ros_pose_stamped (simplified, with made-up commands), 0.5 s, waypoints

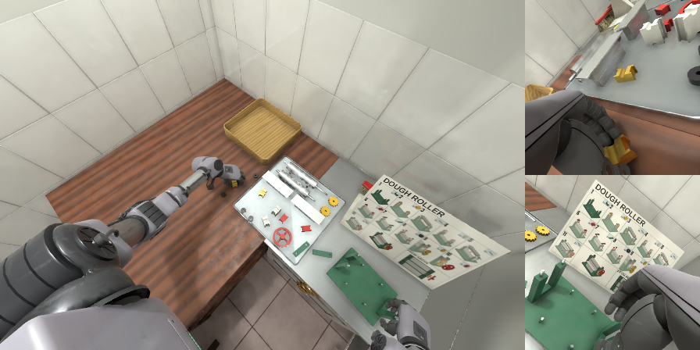R 390 -290 216, 0 0 -100, 100 0 0, 31, tips 15 24 124, 23 70 125, 5 70 125, -13 70 122, -33 71 110. L 420 432 17, 0 0 -100, -82 57 0, 32, tips 15 -23 124, 23 -70 125, 5 -70 125, -13 -70 122, -33 -71 109. Base. Head 43 63. Camera 206 43 939, 33 31 -89, 68 -73 0
right_pose: {position: {x: 0.3905, y: -0.2902, z: 0.2160}, orientation: {x: -0.707, y: -0.707, z: 0.000, w: 0.001}}
right_gripper: {position: 0.0313}
right_thumb: {thumb_x: 0.0148, thumb_y: 0.0236, thumb_z: 0.1243}
right_index: {index_x: 0.0225, index_y: 0.0701, index_z: 0.1253}
right_middle: {middle_x: 0.0050, middle_y: 0.0696, middle_z: 0.1249}
right_ring: {ring_x: -0.0129, ring_y: 0.0704, ring_z: 0.1218}
right_little: {little_x: -0.0331, little_y: 0.0712, little_z: 0.1095}
left_pose: {position: {x: 0.4202, y: 0.4316, z: 0.0166}, orientation: {x: -0.464, y: 0.886, z: 0.000, w: 0.000}}
left_gripper: {position: 0.0317}
left_thumb: {thumb_x: 0.0153, thumb_y: -0.0235, thumb_z: 0.1244}
left_index: {index_x: 0.0226, index_y: -0.0702, index_z: 0.1252}
left_middle: {middle_x: 0.0050, middle_y: -0.0702, middle_z: 0.1251}
left_ring: {ring_x: -0.0128, ring_y: -0.0702, ring_z: 0.1218}
left_little: {little_x: -0.0331, little_y: -0.0713, little_z: 0.1092}
base: {forward: 0.0000, left: 0.0000, turn_left: 0.000}
head: {pan: 0.753, tilt: 1.099}

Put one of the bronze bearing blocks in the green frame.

right_gripper: {position: 0.0315}
right_thumb: {thumb_x: 0.0147, thumb_y: 0.0240, thumb_z: 0.1248}
right_index: {index_x: 0.0221, index_y: 0.0702, index_z: 0.1253}
right_ring: {ring_x: -0.0133, ring_y: 0.0703, ring_z: 0.1218}
right_little: {little_x: -0.0328, little_y: 0.0712, little_z: 0.1095}
left_pose: {position: {x: 0.4202, y: 0.4317, z: 0.0168}, orientation: {x: -0.464, y: 0.886, z: 0.000, w: 0.000}}
left_gripper: {position: 0.0187}
left_thumb: {thumb_x: 0.0153, thumb_y: -0.0263, thumb_z: 0.1244}
left_index: {index_x: 0.0222, index_y: -0.0615, index_z: 0.1252}
left_middle: {middle_x: 0.0050, middle_y: -0.0611, middle_z: 0.1251}
left_ring: {ring_x: -0.0124, ring_y: -0.0608, ring_z: 0.1218}
left_little: {little_x: -0.0313, little_y: -0.0621, little_z: 0.1093}
base: {forward: 0.0000, left: -0.0001, turn_left: 0.000}
